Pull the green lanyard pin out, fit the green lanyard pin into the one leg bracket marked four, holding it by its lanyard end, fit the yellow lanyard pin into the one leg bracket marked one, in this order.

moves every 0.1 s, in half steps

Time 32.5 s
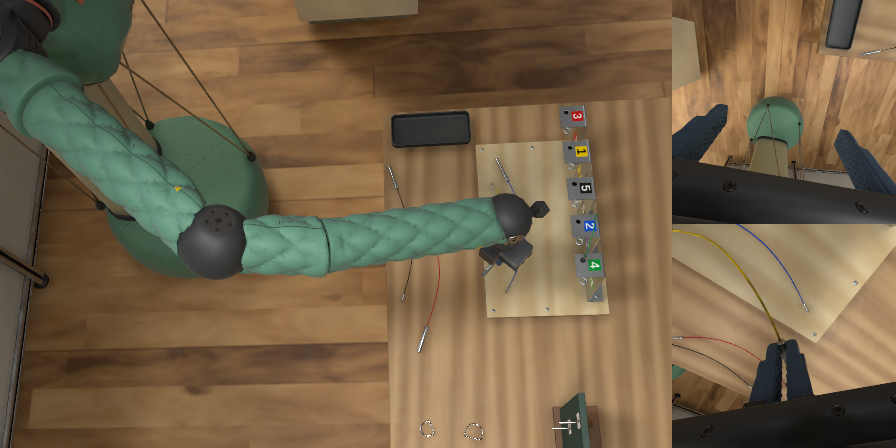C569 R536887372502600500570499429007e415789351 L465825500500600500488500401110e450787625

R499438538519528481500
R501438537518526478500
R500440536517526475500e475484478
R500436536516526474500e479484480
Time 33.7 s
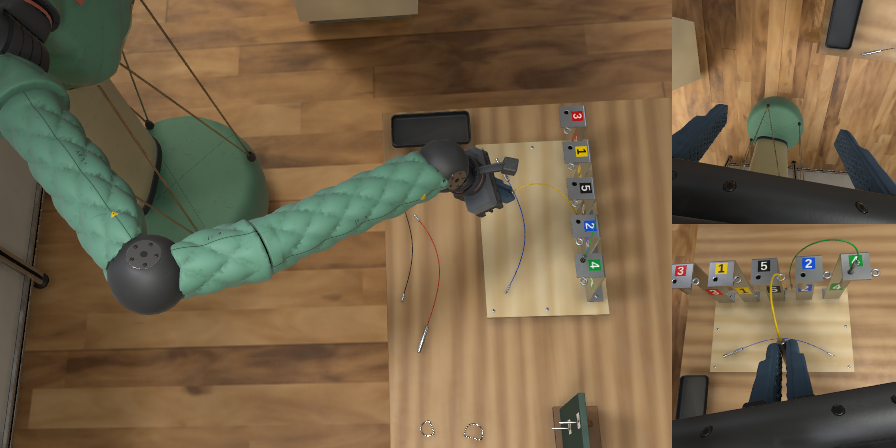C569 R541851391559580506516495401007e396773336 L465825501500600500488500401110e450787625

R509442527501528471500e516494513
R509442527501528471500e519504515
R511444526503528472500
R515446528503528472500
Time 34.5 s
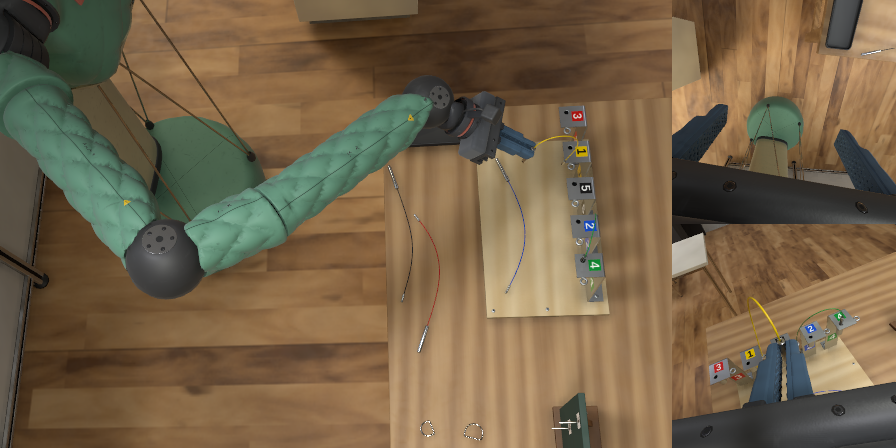C569 R551830404582552478475499403007e405773343 L465825501500600500488500401110e450787625

R579478570497520480500e598522598
R581492569497516485500e596528606
R579506565496514487500e590530609
R571524559495512488500
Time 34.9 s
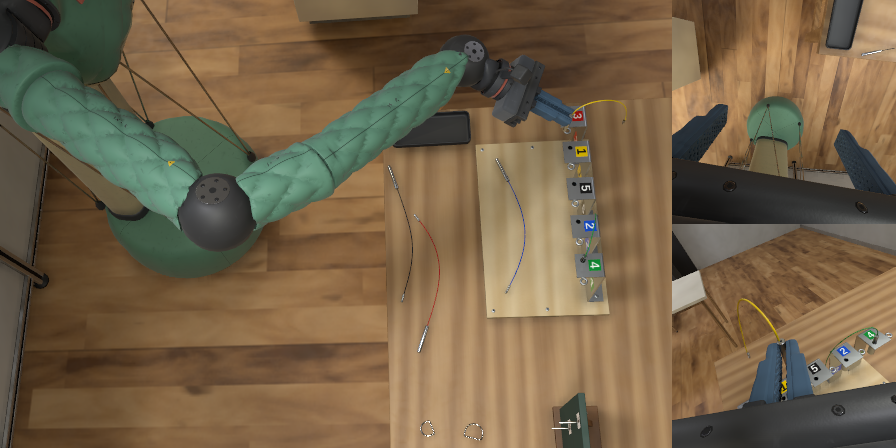C569 R569829418584541466462500407007e423776362 L466826501500600500488500401110e451787624

R546558542496508491500
R519588524497506496500e546568564
R500604504e528568542 Le504512493
R494596499e521564529
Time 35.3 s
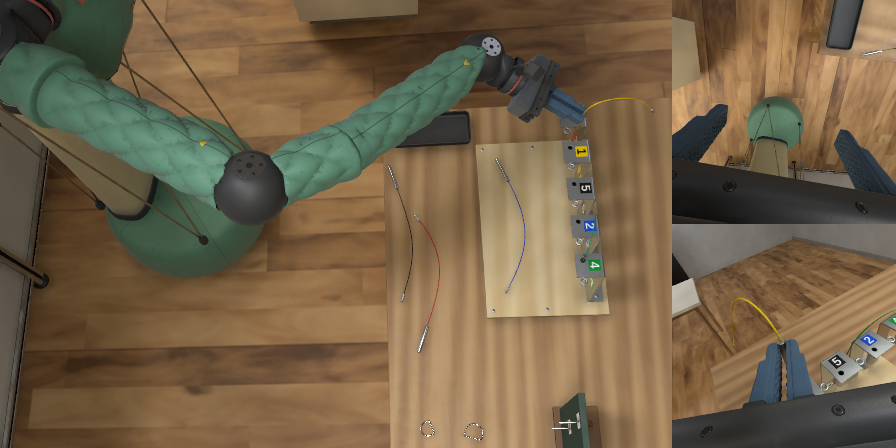C569 R576845424584538461458500409007e431786372 L466826501500600500488500401110e450787625

R491580495e515558523 Le505508491
R492560498e514546525
R496534500
R495520502
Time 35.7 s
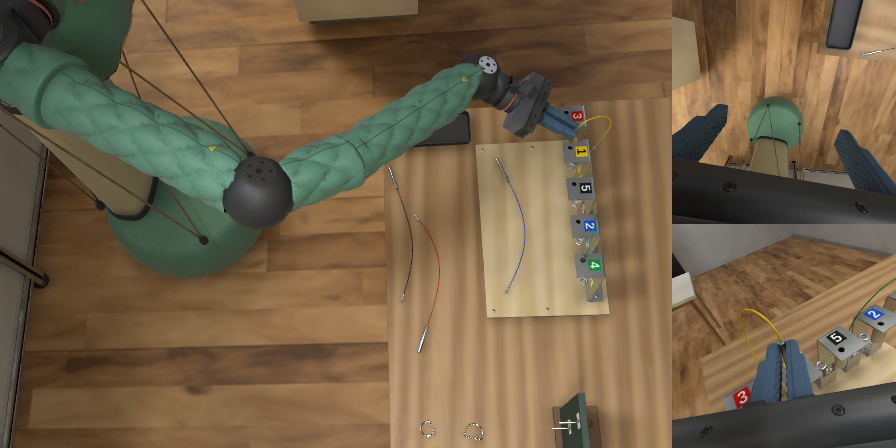C569 R575859424584538461458500409007e432793374 L466825501500600500488500401110e450787625

R495512502
hold
hold
hold
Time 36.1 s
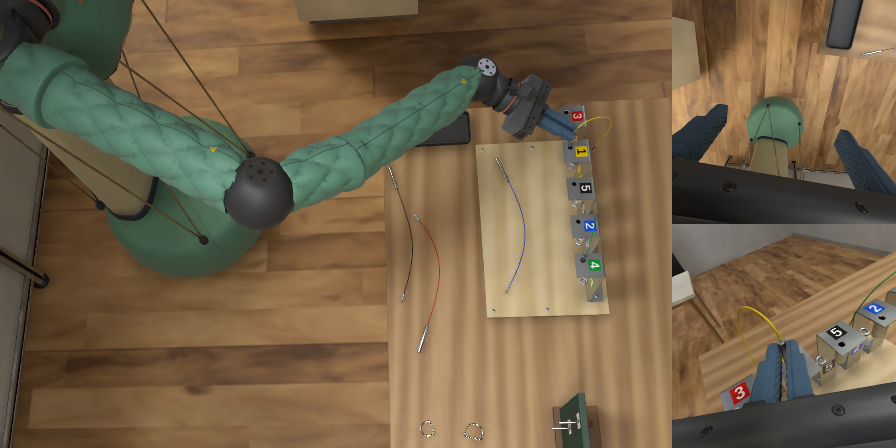C569 R575861424584538461458500409007e432794374 L465825501500600500488500401110e450787625

hold
hold
R496496498
hold
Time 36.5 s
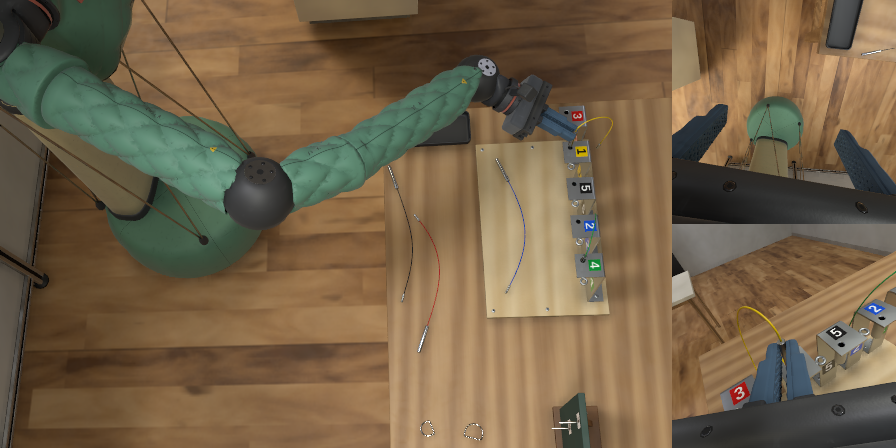C569 R574861424584538461458500409007e432794374 L465825501500600500488500401110e451787625

hold
R498496499
hold
hold
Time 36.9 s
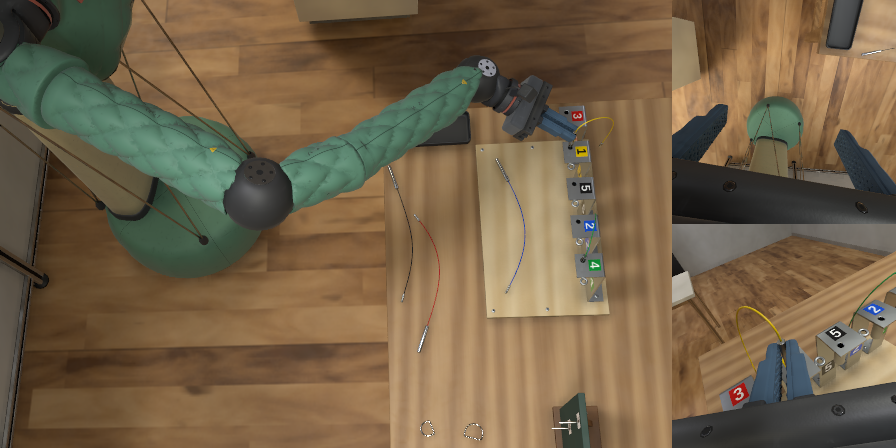C569 R575860423584538461458500409007e432794374 L465825501500600500488500401110e450787625

hold
hold
hold
hold
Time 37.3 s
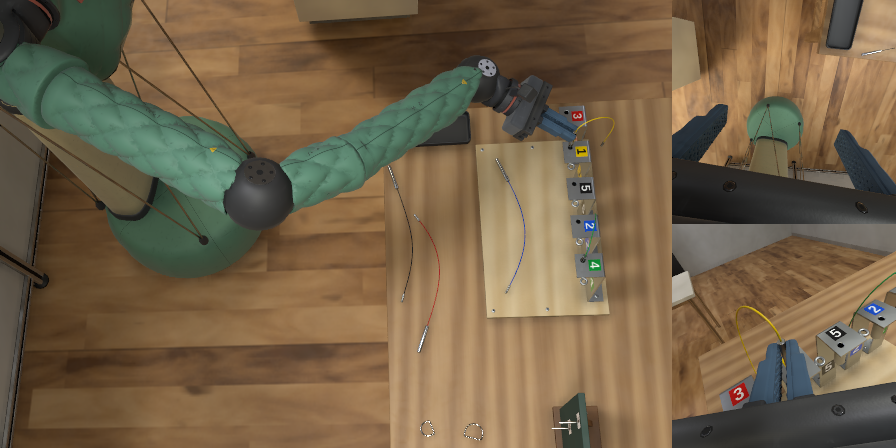C569 R575861423584538461458500409007e432794374 L465825501500600500488500401110e450787625

hold
hold
hold
hold
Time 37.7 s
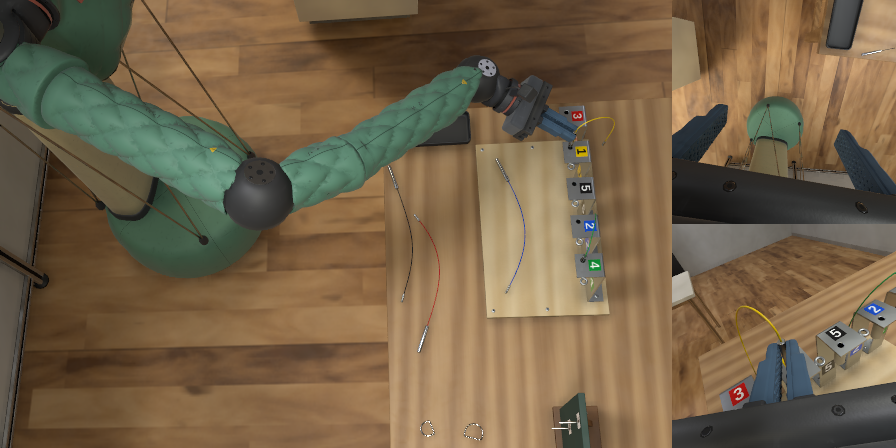C569 R575861423584538461458500409007e432794374 L465825501500600500488500401110e450787625

hold
hold
hold
hold
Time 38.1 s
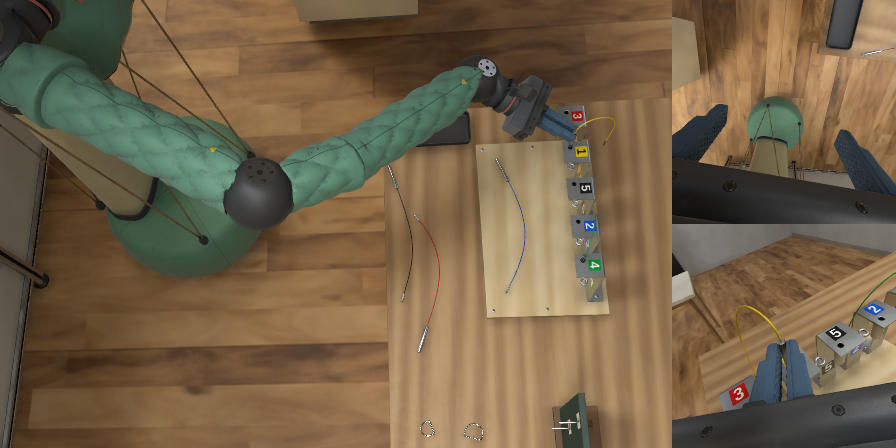C569 R575861423584538461458500409007e432794374 L465825501500600500488500401110e450787625

R497500501499500497500
R498504499500500496500
R498508499
R498510499
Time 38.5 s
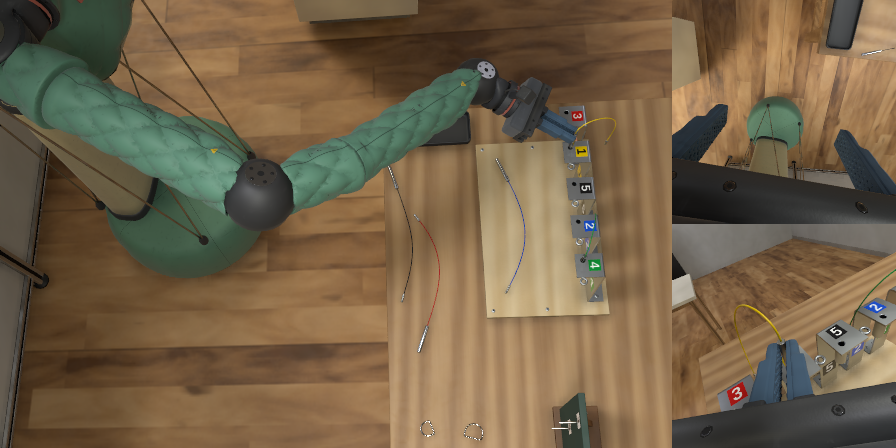C569 R575862423585536461458500409007e432796374 L465825501500600500488500401110e450787625

R497514501
R497520501
R497526501e510526523
R497528501e515528528
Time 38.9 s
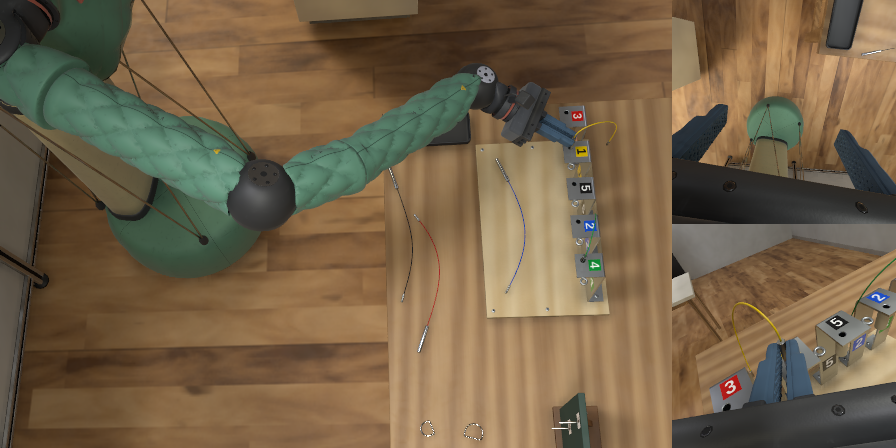C569 R575867423585536461458500409007e432799375 L465825501500600500488500401110e450787625

R497528501e513528527
R497526501e509530522
R497520501e510526523
R497510501
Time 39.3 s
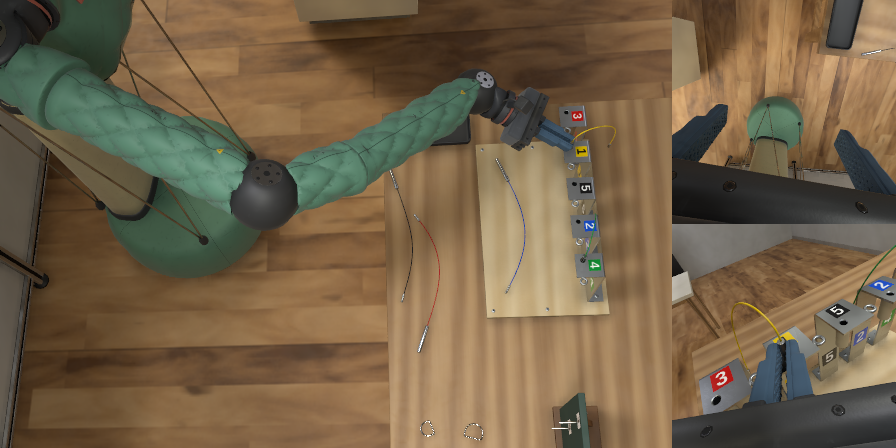C569 R575871423585535461458500409007e433801376 L465825501500600500488500401110e451787624

R497502501
R497500501
hold
R497498501
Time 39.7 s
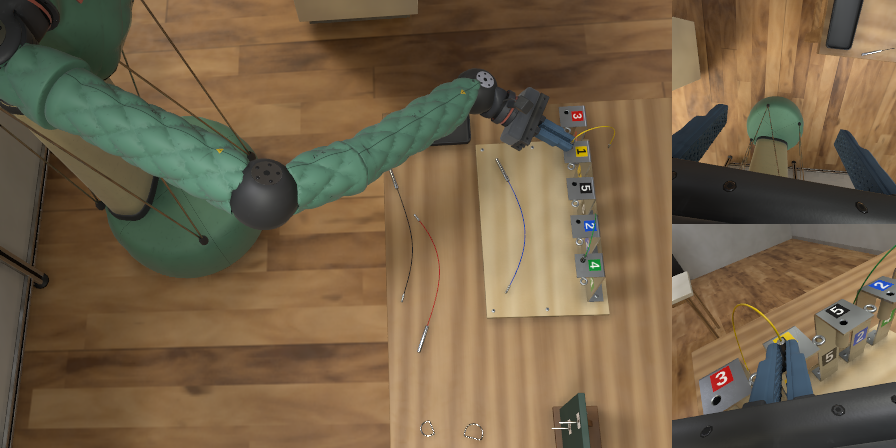C569 R575871423585536461458500409007e433801376 L466825501500600500488500401110e451787625

hold
hold
R497498501500498500526
hold
hold
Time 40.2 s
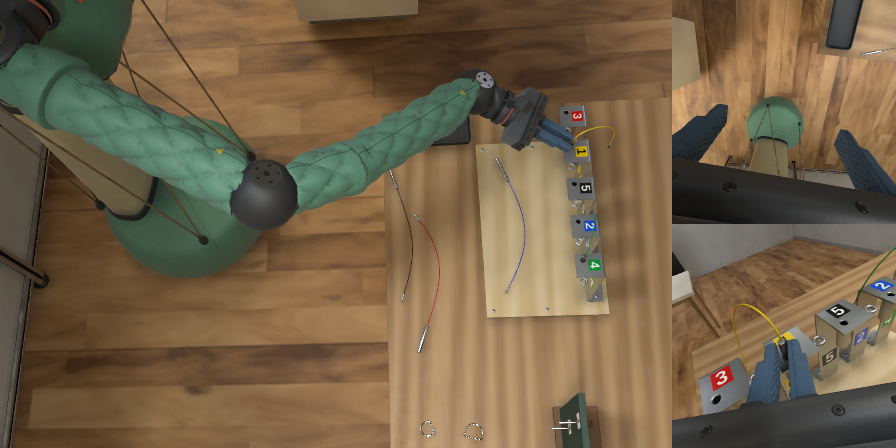C569 R575872424585536461458500409021e433801376 L465825501500600500488500401110e450787625

hold
R496496498
hold
R487492503
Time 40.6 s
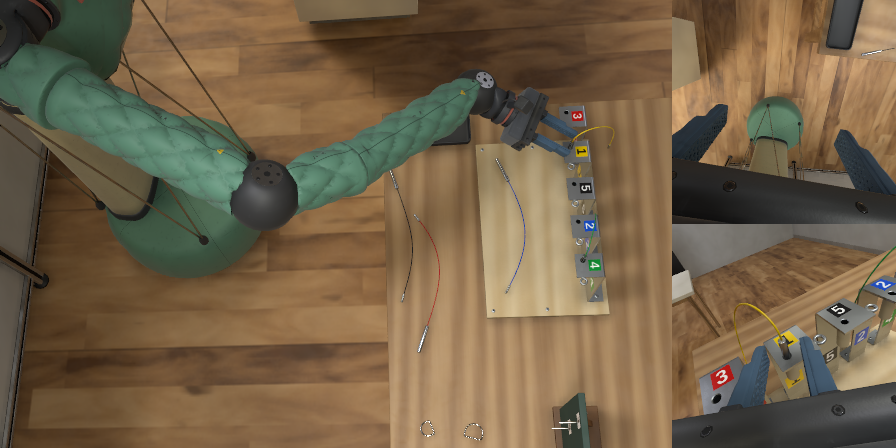C569 R575872424585536461458500409033e432801376 L466825501500600500488500401110e450787625

R469482511
R452474518500500500506e498496495
R444466525e498486495
R436460528500500500519e497486492
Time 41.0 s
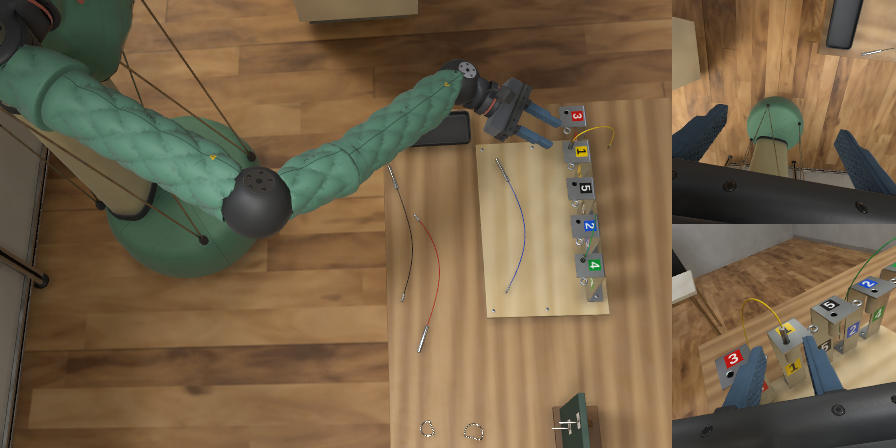C569 R565866428585536461459500409049e430798371 L465825501500600500488500401110e450787625

R430456531e493484487
R431462530500500500509e496490491
R439460527e497488494 Le503500495
R451472522500500500504e497494496
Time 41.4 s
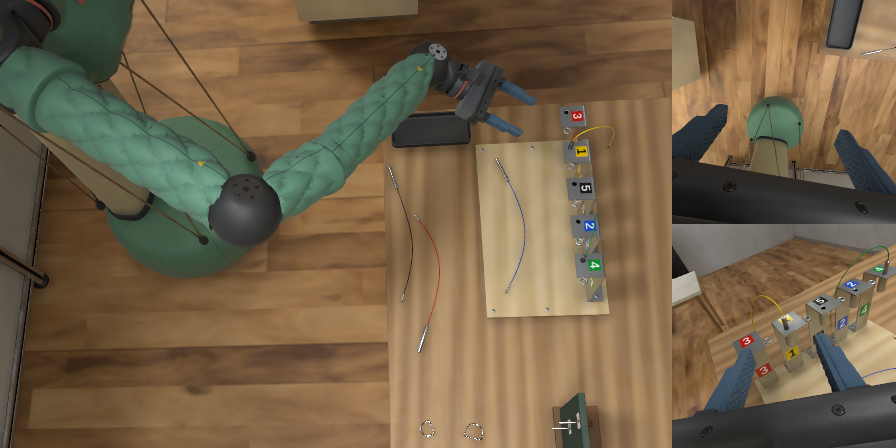C569 R552859434585536461459500409066e427793366 L465825501500600500488500401110e450787625

R465474516e503496504
R478486509
hold
hold
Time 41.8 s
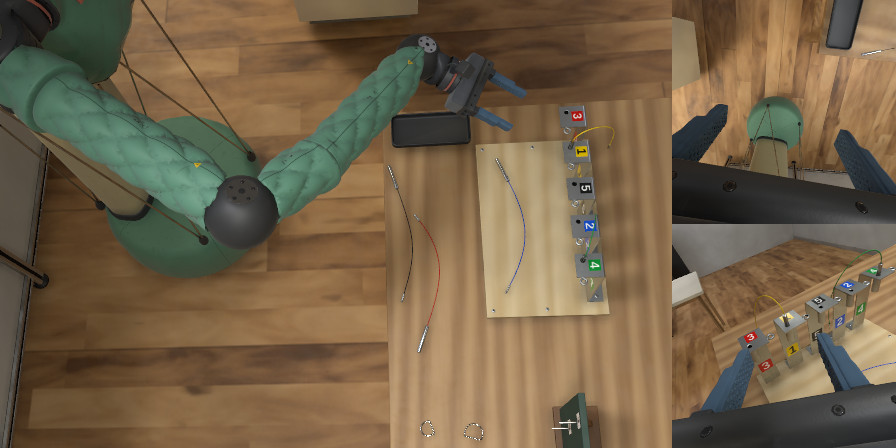C569 R548857435585536461459500409066e426791365 L466825501500600500488500401110e450786625

R497496501
R496496500
hold
hold
hold
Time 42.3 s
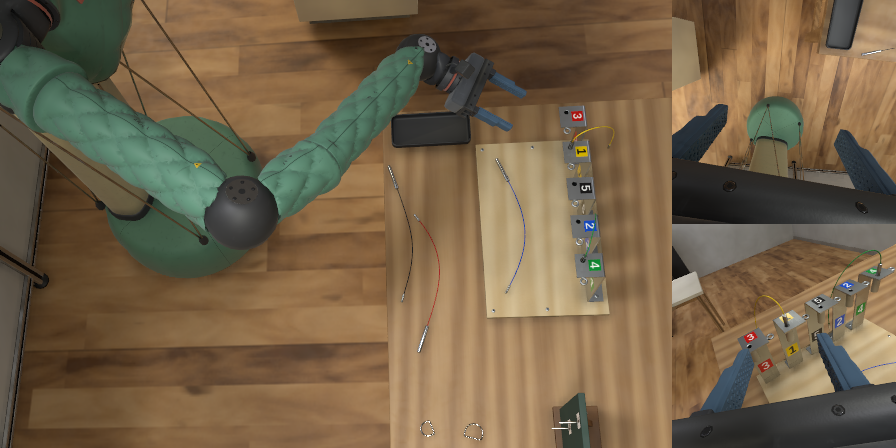C569 R548857435585536461459500409066e426791365 L465825501500600500488500401110e450786625

hold
hold
hold
hold
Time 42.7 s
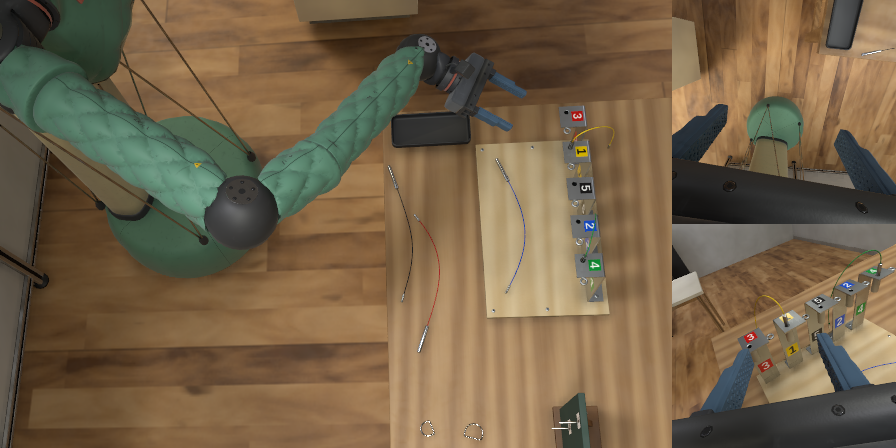C569 R548857435585536461459500409066e426791365 L466825501500600500488500401110e450786625

done
